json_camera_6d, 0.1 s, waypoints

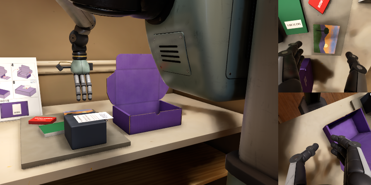R 212 -34 979, -25 93 -26, -95 -28 -12, 33, tips 0 -26 145, 23 25 146, 0 25 147, -23 25 147. L -252 4 938, -2 98 20, -43 -19 88, 120, tips 0 70 145, 23 -68 147, 0 -68 147, -23 -68 147. Base. Camera 321, 2 -98 -20
{"right": {"position": [0.212, -0.034, 0.979], "rotation": [0.181, -0.215, -0.960, -0.952, -0.283, -0.117], "gripper": 0.033, "thumb": [0.000, -0.026, 0.145], "index": [0.023, 0.025, 0.146], "middle": [0.000, 0.025, 0.147], "ring": [-0.023, 0.025, 0.147]}, "left": {"position": [-0.252, 0.004, 0.938], "rotation": [-0.904, 0.072, -0.423, -0.428, -0.188, 0.884], "gripper": 0.120, "thumb": [0.000, 0.070, 0.145], "index": [0.023, -0.068, 0.147], "middle": [0.000, -0.068, 0.147], "ring": [-0.023, -0.068, 0.147]}, "base": [0.000, 0.000, 0.000]}

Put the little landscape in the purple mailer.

{"right": {"position": [0.212, -0.035, 0.979], "rotation": [0.181, -0.214, -0.960, -0.953, -0.279, -0.117], "gripper": 0.034, "thumb": [0.000, -0.026, 0.145], "index": [0.023, 0.025, 0.147], "middle": [0.000, 0.025, 0.147], "ring": [-0.023, 0.025, 0.147]}, "left": {"position": [-0.253, 0.024, 0.942], "rotation": [-0.903, 0.071, -0.423, -0.429, -0.186, 0.884], "gripper": 0.121, "thumb": [0.000, 0.070, 0.145], "index": [0.023, -0.068, 0.147], "middle": [0.000, -0.068, 0.147], "ring": [-0.023, -0.068, 0.147]}, "base": [0.001, 0.000, 0.000]}
